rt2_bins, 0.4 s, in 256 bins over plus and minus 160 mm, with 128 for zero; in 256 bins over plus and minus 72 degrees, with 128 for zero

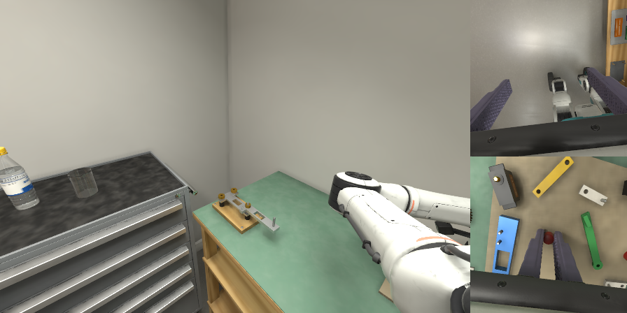R 12 -664 28, 0 0 -100, 10 -99 0, 17. L 409 163 319, 0 0 -100, 0 -100 0, 128. Base. Head -40 25. Camera 141 -59 560, 70 -58 -42, -64 -77 0

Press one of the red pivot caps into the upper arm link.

0 128 128 146 128 128 128 255 128 128 128 128 128 128 0 128 128 128 128 128
